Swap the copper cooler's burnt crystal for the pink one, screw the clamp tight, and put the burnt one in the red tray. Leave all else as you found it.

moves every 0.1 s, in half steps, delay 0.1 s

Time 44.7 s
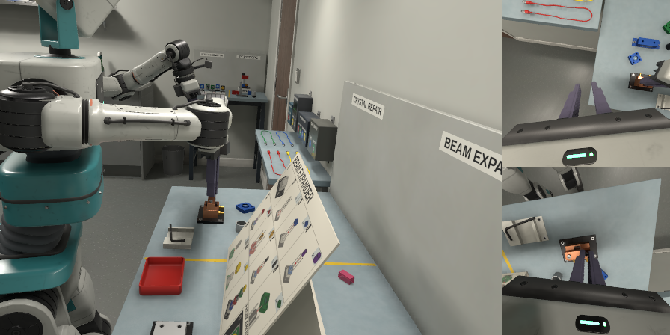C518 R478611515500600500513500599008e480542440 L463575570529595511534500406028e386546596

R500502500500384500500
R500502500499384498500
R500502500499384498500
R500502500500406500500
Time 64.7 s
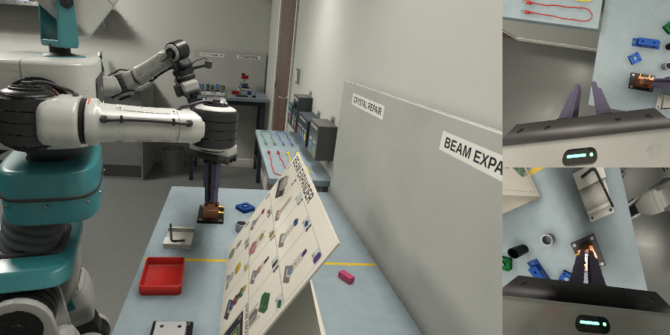C518 R478611503500600500409500542008e485540429 L463575570529595511534500406028e386545596

hold
hold
R500500500500500500510
R500500500500500500508
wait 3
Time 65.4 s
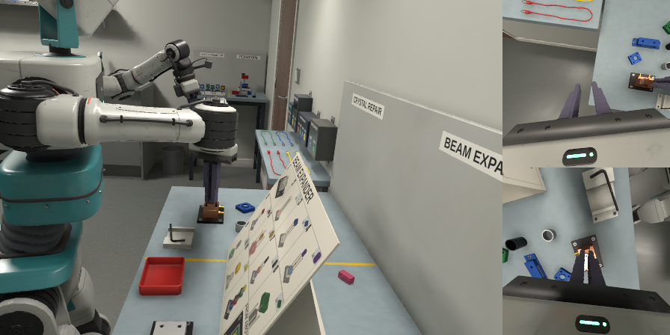C518 R478611503500600500407500537008e485540429 L463575570529595511534500406028e386545596

hold
R500500500500506500500
R500500500500546500500
R500500500500590500500
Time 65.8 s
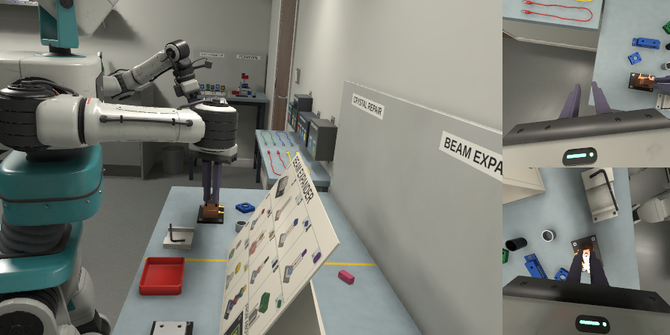C518 R478611503500600500408500539016e485540429 L463575570529595511534500406028e386545596

R500500500500610500500
R500500500500614500500
R500500500500616500500e500510500
R500500500500616500500
